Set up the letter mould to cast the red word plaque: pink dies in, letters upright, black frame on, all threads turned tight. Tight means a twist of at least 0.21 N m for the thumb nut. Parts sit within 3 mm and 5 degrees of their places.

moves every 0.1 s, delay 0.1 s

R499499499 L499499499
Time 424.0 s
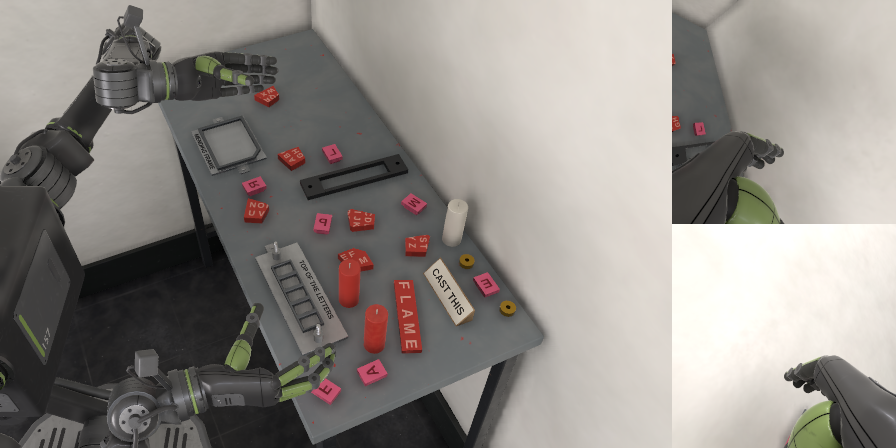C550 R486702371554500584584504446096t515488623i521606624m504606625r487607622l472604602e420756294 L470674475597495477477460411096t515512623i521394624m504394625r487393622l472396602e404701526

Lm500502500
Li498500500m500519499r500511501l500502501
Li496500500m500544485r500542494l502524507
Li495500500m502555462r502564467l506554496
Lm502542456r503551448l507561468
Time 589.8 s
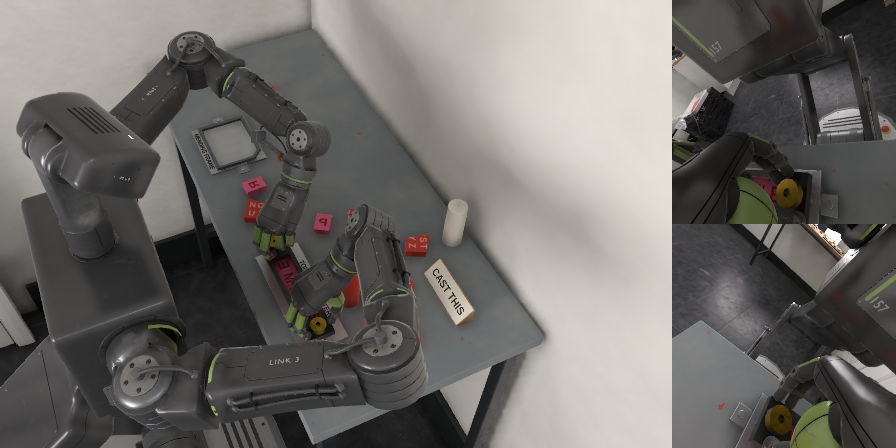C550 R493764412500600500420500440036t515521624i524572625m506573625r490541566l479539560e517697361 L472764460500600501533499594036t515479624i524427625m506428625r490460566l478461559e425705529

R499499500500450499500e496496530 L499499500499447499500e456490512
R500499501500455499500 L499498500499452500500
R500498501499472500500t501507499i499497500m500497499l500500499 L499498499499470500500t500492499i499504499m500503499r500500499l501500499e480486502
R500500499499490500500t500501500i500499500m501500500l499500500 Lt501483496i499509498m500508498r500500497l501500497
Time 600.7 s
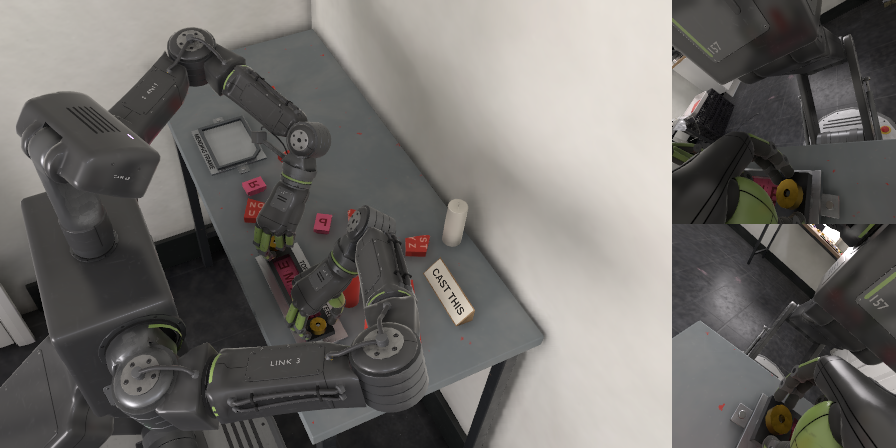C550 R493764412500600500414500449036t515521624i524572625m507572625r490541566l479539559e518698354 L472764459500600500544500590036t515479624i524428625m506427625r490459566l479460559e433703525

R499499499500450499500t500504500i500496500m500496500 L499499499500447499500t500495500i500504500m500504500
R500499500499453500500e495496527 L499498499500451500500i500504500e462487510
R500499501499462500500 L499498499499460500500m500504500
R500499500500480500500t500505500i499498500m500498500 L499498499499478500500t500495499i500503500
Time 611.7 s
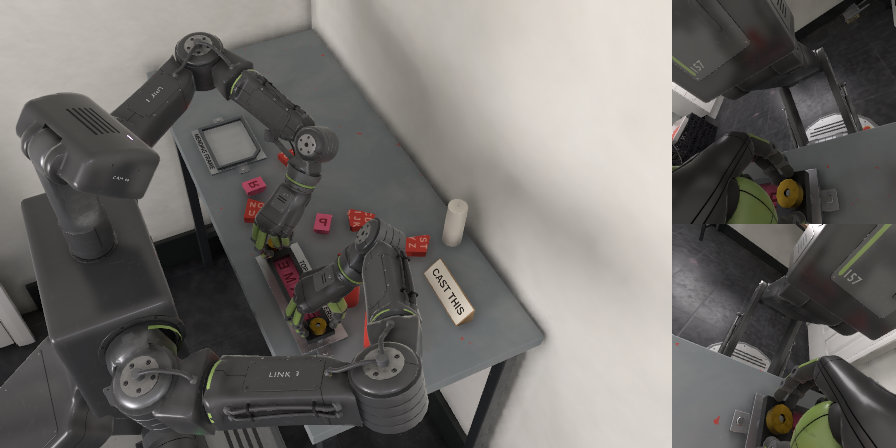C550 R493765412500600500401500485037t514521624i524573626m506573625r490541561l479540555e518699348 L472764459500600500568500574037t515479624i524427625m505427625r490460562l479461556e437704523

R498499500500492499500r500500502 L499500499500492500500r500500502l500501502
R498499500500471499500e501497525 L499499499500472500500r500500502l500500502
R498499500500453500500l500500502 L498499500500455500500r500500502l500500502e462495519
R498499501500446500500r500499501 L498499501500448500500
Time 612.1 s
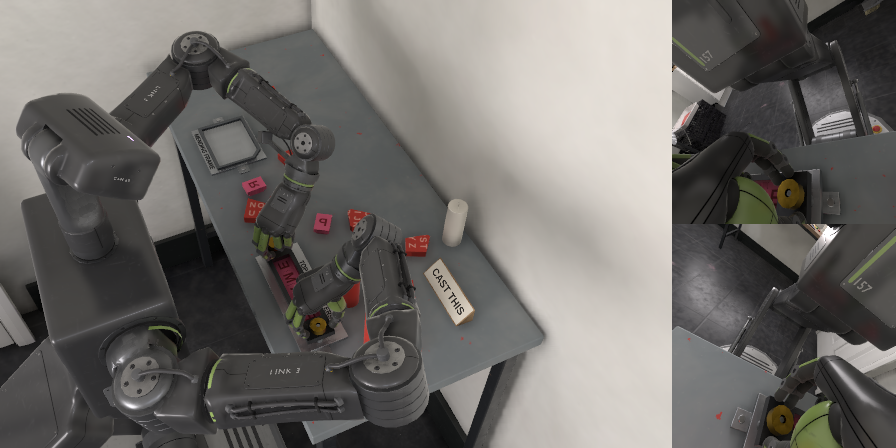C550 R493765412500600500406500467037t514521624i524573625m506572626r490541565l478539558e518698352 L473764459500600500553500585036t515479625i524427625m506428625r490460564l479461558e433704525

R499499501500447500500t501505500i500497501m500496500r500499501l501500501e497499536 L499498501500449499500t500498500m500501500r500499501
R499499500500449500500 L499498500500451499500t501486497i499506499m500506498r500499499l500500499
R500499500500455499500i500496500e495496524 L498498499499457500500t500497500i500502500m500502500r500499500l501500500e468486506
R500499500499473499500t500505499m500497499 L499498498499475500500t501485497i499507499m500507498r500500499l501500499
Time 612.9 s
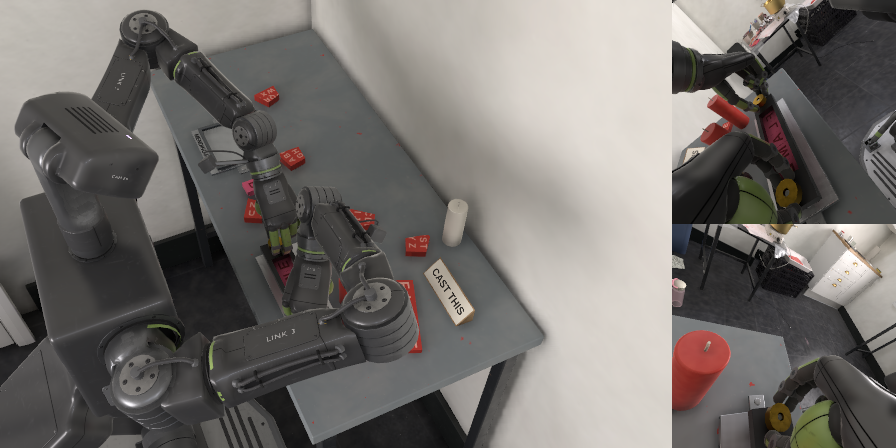C550 R493765413500600500481500402027t515526624i524569625m506568625r490540566l479539559e516697371 L472764460500600499458501591022t515470623i524433625m506434624r490460563l479461557e410699532

Rt500501500i500499500 Lt504468485m499515494l500500498
Rt501516496i499494498m500493497r500500499l500500499 Lt504465484i497518494m499518493r500500497l500499498
Rt503530489i498487495m499486494r500500497l500500497 Lr500499497l500499498
Rt504537484i497481493m499482492
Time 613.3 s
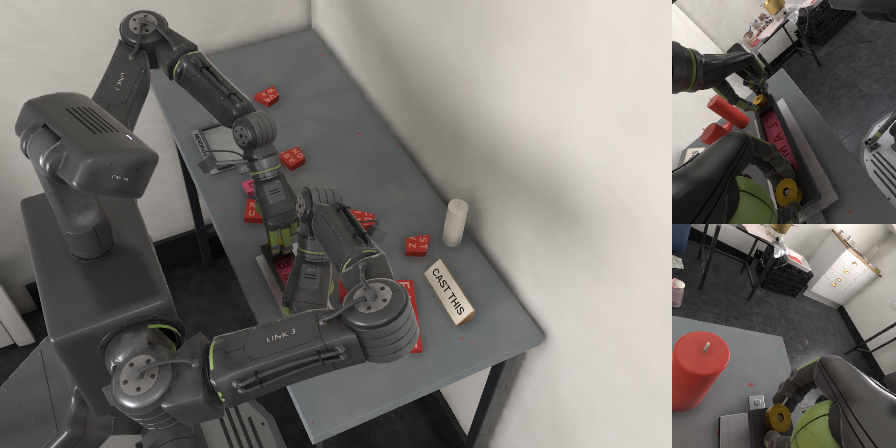C550 R493765412501600499480500402024t515528624i524567625m506567625r490540566l479539559e516697371 L472764460500600499458501591020t516469623i524433625m505434624r490460560l479460554e410699532

R499499499501505500500r500500497 L500499499501505500500r500499498l500499498
R499499498501524500500r500500497l501501498 L501500499501523500500e515514500
R500499498501543501500i498481493l501501498 L501500499501541500500
R500499498500552501500r500500497l500501498e504502472 L501500499500551500500r499499499l500499499
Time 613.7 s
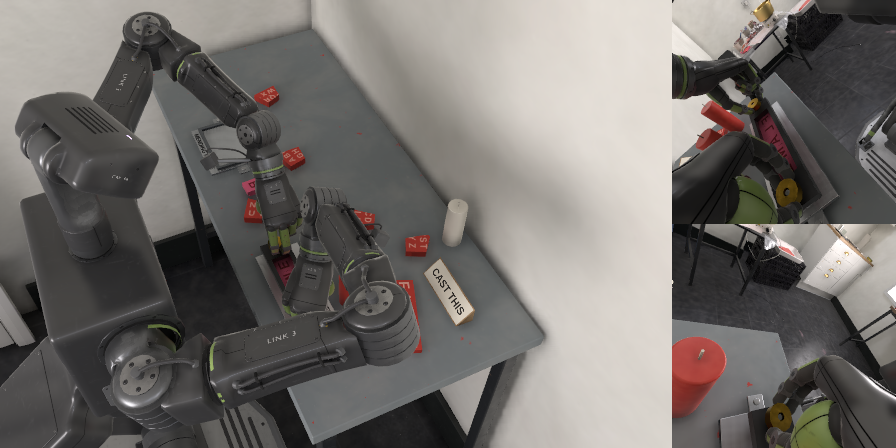C550 R493765412501600500466501406020t515530624i523566625m505565624r490540562l479540556e517697369 L472764460500600500472500596020t517469623i523433625m505435624r490459557l478459552e413701532

R500499498500554500500 L500500499500554500500
R500499498500554500500t505535484m500483493r500501497l500500498e502503459 L500500499500554500500t500466484i498519494m501516493
R500499498501551500500e499501457 L500500498501551500500
R500499498501533500500i496483494r500501498l500501498 L500500499501532500500
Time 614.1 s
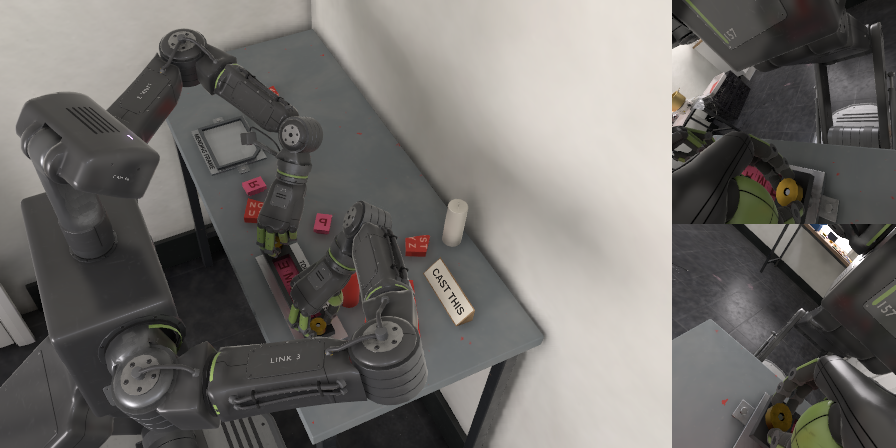C550 R494765412500600500405500468020t513530624i525565625m505565625r490540558l479541553e518698350 L473764460500600499556500583020t518469623i523433625m506435624r490458556l478458551e435706524

hold
L499500500500502500500
R499499500t509535484m500482492r499501499l500500499 Lt499466484r500499499
R499499500500500500500
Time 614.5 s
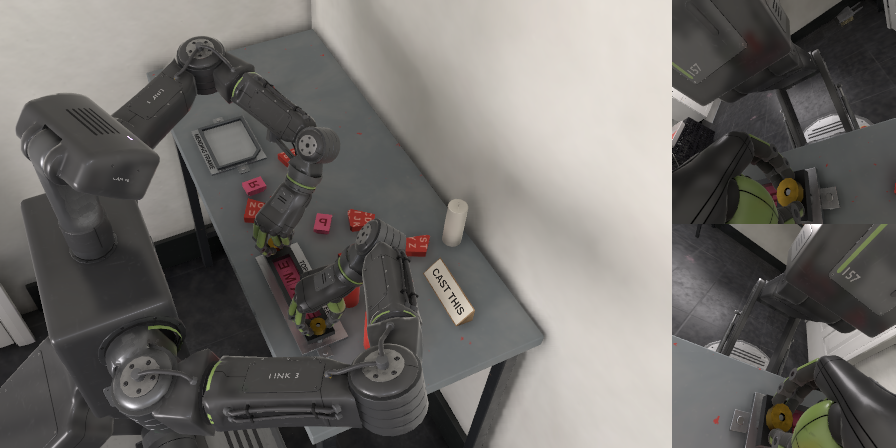C550 R494765412500600500401500487020t512530623i524565625m505566625r490541557l478542552e517699347 L473764460500600500570500571020t518470624i523433625m507435624r490458556l478458551e437707522

hold
R499499499t506527489i498486495m500486494r500501500 Lt498473489i499514496m499512495
Rt501510498i499495499m500495499r501500500 Lt499491498i500505499m500504499
Rt499499500i500501500m500501500 L498500499t500501500i500499500m500499500
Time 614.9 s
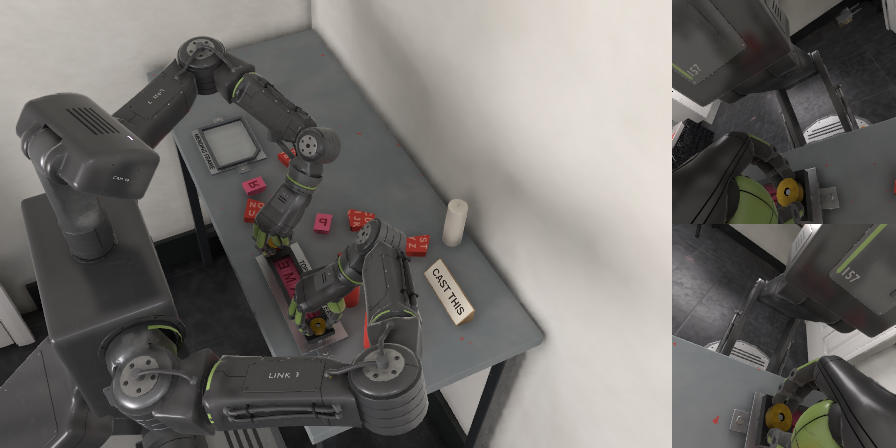C550 R494765412500600500401500487021t514530624i524565625m505565625r490542556l478541551e517699347 L473764460500600500571500571020t518470624i524433625m506435624r490457556l478458551e437707522

Rt499497500i500503500m500503500r500499500 Lt501503500i499497500m501497500
R499500499t500496500i500505500m500505500 Lt500504500i499495500m500495500
Rt501492500i500508500m500507500r500499504l501498502 Lt498507500i500492500m500493500r500502504l500502504
Rt502494500i500505500m501506500r500499504l501498505 Lt497507500i500496500m500496500r500501504l500501503
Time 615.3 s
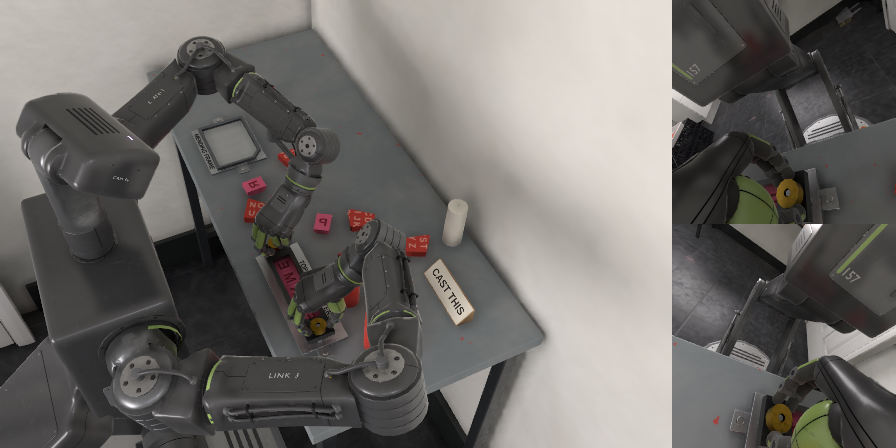C550 R494765412500600500401500487029t513526624i524569625m505570625r490541557l478541551e517699347 L472764459500600500571500571029t518474624i523429625m507431625r490457556l478458551e437707522

Ri500502500m501502500r500502505l500499504 Lt498504500i501500500r500502507l501502506
Rt501500500r500500505l500499503 Li500502500l500500503
Rl500500502 Lt499500500r500500504l500500503
R498499500500496500500r500498503 L499499499500496500500r500500502l500500502
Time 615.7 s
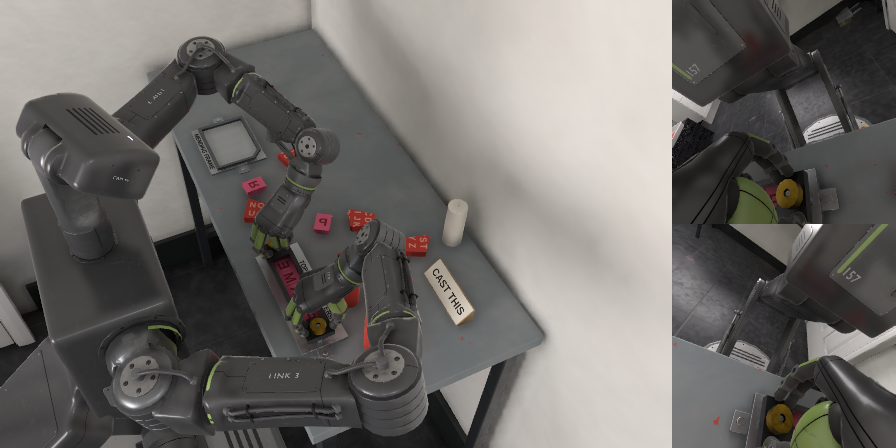C550 R493765412500600500401500487037t514521624i524573625m506573625r490541562l478540556e517699347 L472765459500600500571500571037t516479624i524427625m507427625r490460562l478460556e437707522

R498499500500477500500r500500502l500500502e501498520 L499499499500477500500r500500502e482496511
R499499500500456500500 L499499500500457500500r500500502
R498498501500447499500l500500502e500499540 L498499502500448500500l501500501
R498498501500445499500t500504500i500496500m500495500l501500502e497496539 L498499501500446500500t500496500i500504500m500504500r500500501l501501501
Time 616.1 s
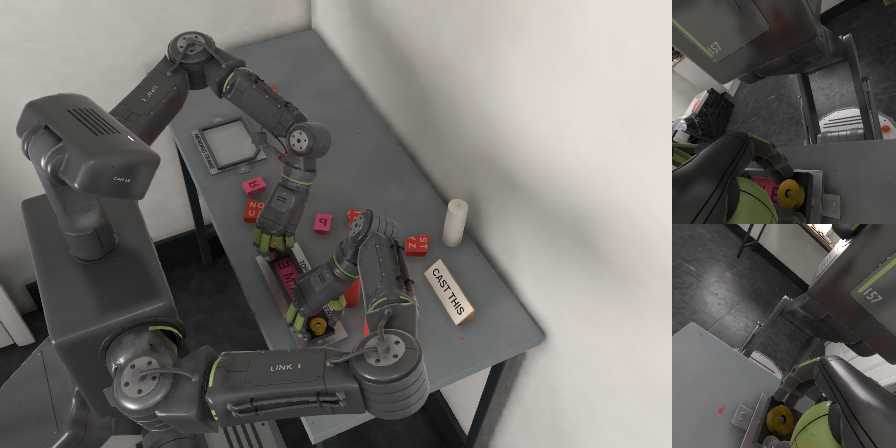C550 R493765412500600500411500455036t515521624i524573625m506573625r490540565l478539558e518699355 L472765459500600500544500590037t515479624i523427625m507427625r490460565l478460558e430706526

R499499500499446499500 L498498500500447499500
R500499500499450500500i499496500e495497528 L499498499500452499500i500504500e465484507
R500499500499468500500t501507499i499497500m500497499l500500499 L499498499499469500500t500497500i500501500m500501500
R500499499500489500500t500501500i500499500m500499500l499500500 L500498498499488500500t501487498i499505499m499505499r500500498l500500498
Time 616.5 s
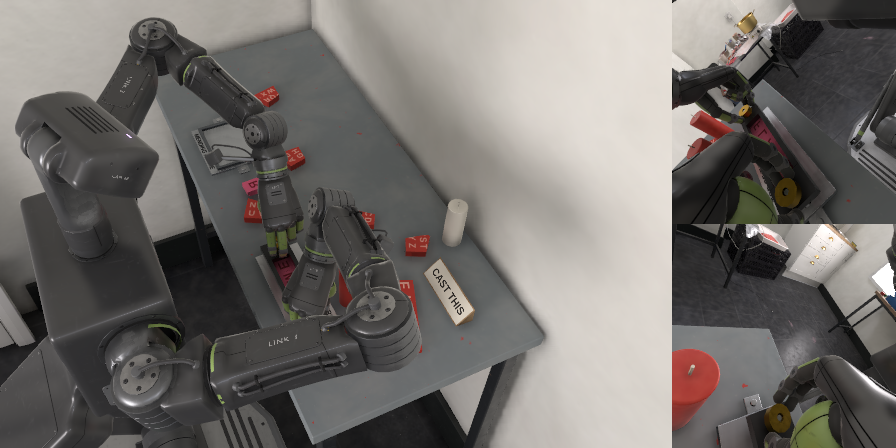C550 R493765412500600500470500404029t515525624i524569625m506568625r490541566l479539560e517697369 L472765460500600501468499595030t515476624i524431625m507431625r490460566l479461559e412701532

Rt501506499i500497500m500496499l500500499 Lt502477493i499511497m499510496r500500497l501500497
Rt501513497i499494499m500493498r500500497l500500497 L500499499t502478493i499511497m499510496r500500497
Rt503525492i498488497m499488496 Lt503471488i498514496m500513495r500500497l501499497
R499499499500502500500t504534485i498483494m499483492l501501497 L500499499500502500500t503469486i498516495m500514494r500500497
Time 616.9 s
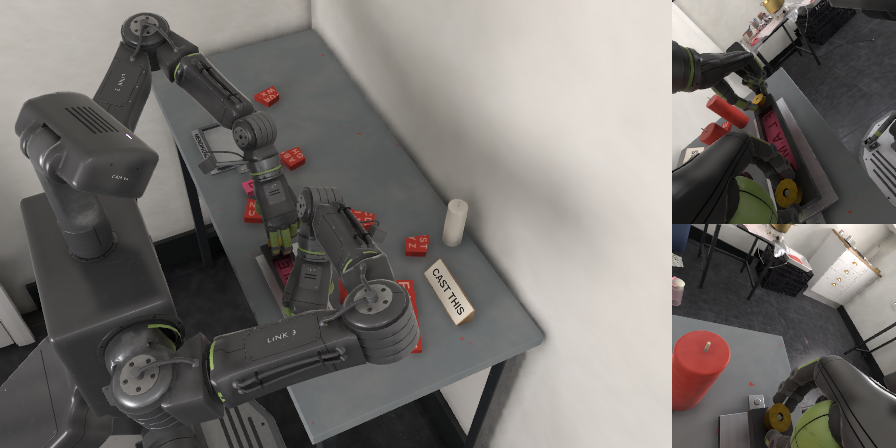C550 R493765412500600500480500402024t515528624i524567625m506567625r490541565l479539558e516697371 L472765460500600500458500591022t515470623i524433625m506433624r490460563l479461557e410700532

R500499499500516500500i498483494r499500497l501501498 L500499499500517500500t504466485i497519494m500517493l500500498
R500500498500534500500t504535484i498481493m500482492l501501498e503502485 L501499499501534500500m499518493r500500497l500500498e523507496
R500499498501542500500t504534485r500500497l500500498 L501499499501542500500i497520493l500500498
R500499498501543500500r500501497l500500498 L500499499500543500500t501467485r500499497l500499498e536507489
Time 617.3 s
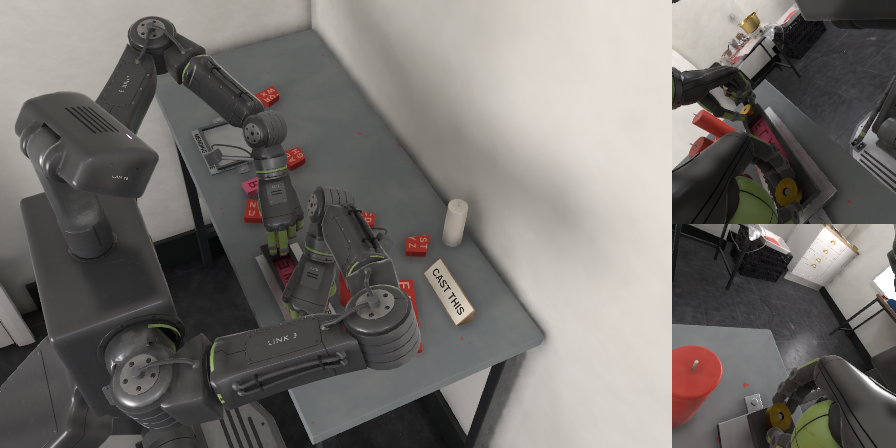C550 R493765413500600500456500410020t514530623i524566625m506565624r490541561l479540555e517698368 L472765460500600500483500598020t517469623i523433625m506434624r490460560l479460554e415702531

R500499498500544500500t508535484i496483494m499481492l500500498 L500499499500544500500
R500499498500544500500r500501497l500501498e501501468 L500499499500544500500t498467485m501515494r500499498l500499499e538503484
R499499498501544500500 L499499499500544500500
R499499499501542500500e497499464 L499499499500542500500e535501480
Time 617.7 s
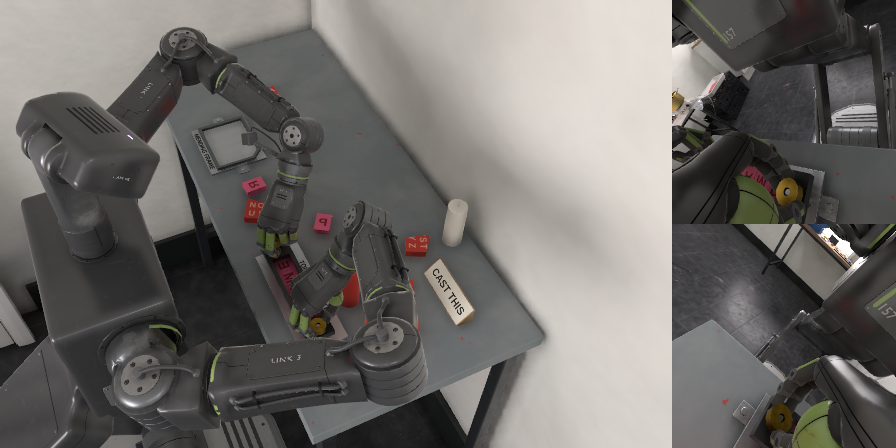C550 R494765412500600500410500456020t510530623i524564624m506566625r490541558l479540552e518699355 L473764460500600500546500589019t520469623i523433625m505436624r490459558l478459552e430705526

R499499499500528500500t512535484r500501499l500501499 L499499499500528500500t497467485r500499499l500499499
L499499500501511500500
Rt517535484m499479491 Lt493467484m500513494
Lr499499499
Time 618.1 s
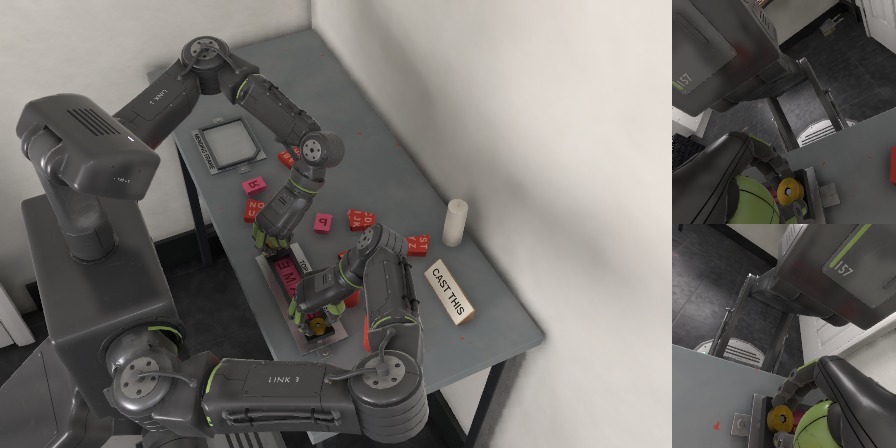C550 R494765411500600500400500495019t506530623i524563624m506566625r490542556l478542551e517698345 L473764459500600500578500563019t522469623i523433625m505437624r490458557l478458551e440705520

R500499501501502500500t519535484r499501499 L498499501500501500500t492467484
R500499501500510500500 L498499500500509499500
R500499500500518499500 L499499500500518499500t491468485
R499499500500523499500e496498480 L499499500500523500500
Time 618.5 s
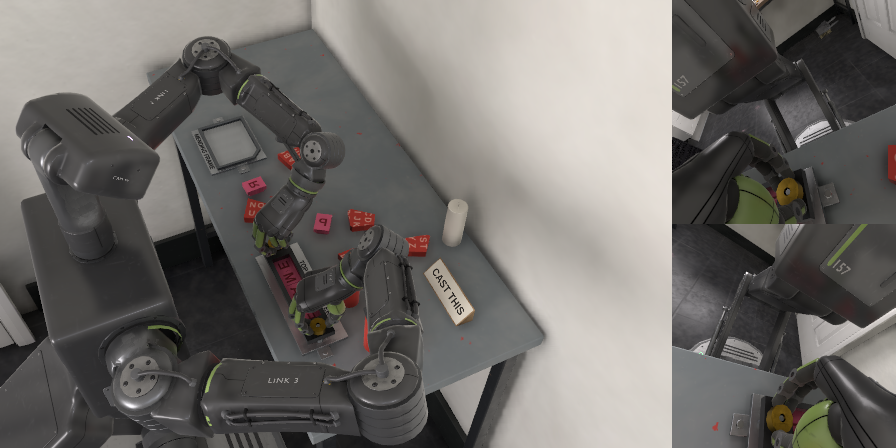C550 R494765412500600500400500504020t510530623i524564625m506566625r490543556l478542551e517699342 L473764459500600500583500556019t521469623i523433625m504437624r490457556l478458551e442705519

R500499500501523500500 L499499500500523500500t491468485m501514494
R500499500501515500500t516536483 L499499500500515500500
R500499501500507499500 Lt490468485
L499499501500502500500
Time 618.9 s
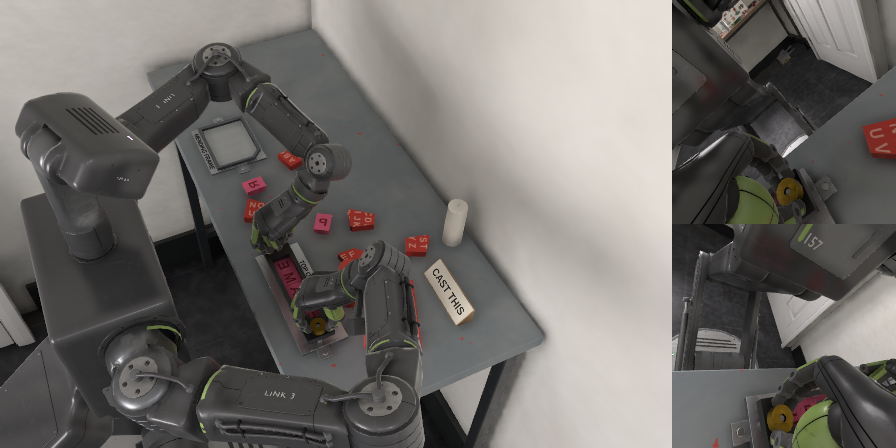C550 R493765411500600501404499528020t510530623i524564624m506567626r490543556l478542551e515699336 L473764459500600500594500534019t520469623i523433625m504437624r490457556l478458551e446706516

Rt518535483
R500499501500501500500t514529489i497487496m499482493 Lt493473489i499517495m501511495
Rt506511498i499495499m500493498 Lt495490497i500507499m501504499
R499500501t500499500i500501500m500501500 Lt500501500i500499500m500499500
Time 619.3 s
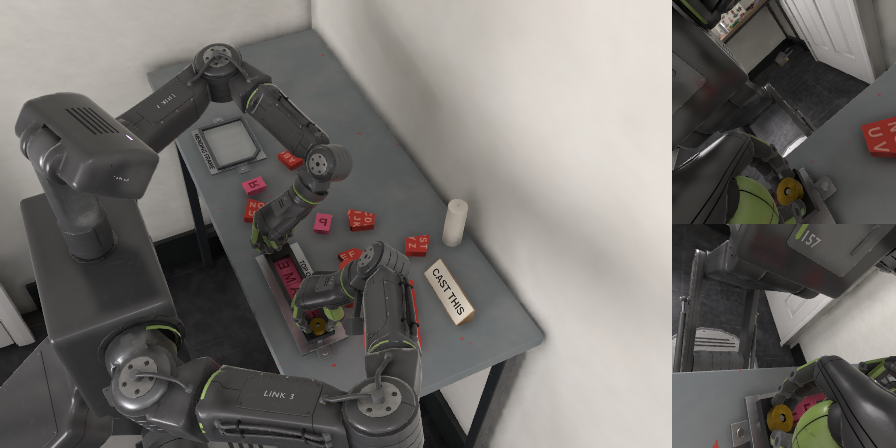C550 R493765411500600500404500529020t510530623i524564625m506567626r490543556l478542551e515698336 L473764459500600500594500533019t520469623i523432625m504437624r490457556l478458551e446706516

Rt500497500i500503500m500503500 Lt500503500i499497500m500497500
Rt501496500i500505500m500505500 Lt499504500i499496500m500495500
Rt504491500i499508500m500507499r500499502l500500502 Lt496512500i500490500m501489500r500502503l500500502
R499499500t504493500i499509500m500503499r500498506l501498505 Lt495511501i501492500m501488501r500502506l501502505
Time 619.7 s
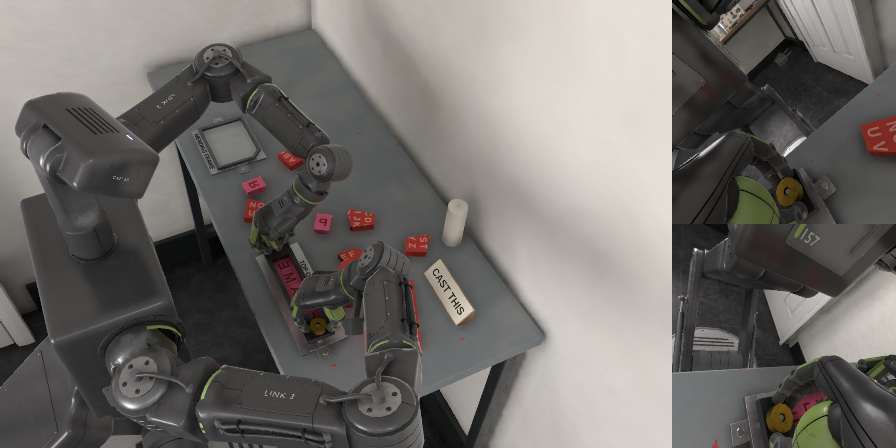C550 R494765412500600500404500530029t510526623i525568625m506571626r490543556l478542551e515699336 L473764459500600500595500532028t521473624i522428625m504432625r490457556l478458551e447706515

Rt504496501i499504501r500499504l500498503 Li501497500m502492501r500502506l500502503
Ri500499500r501497504l501498505 Lt497502501m501498501r500500503l501502505
Rm500499500r501498504l500500503 Lt499500500m501501500r500500502l500500503
R498499500500498500500t501501500 Lr500500502
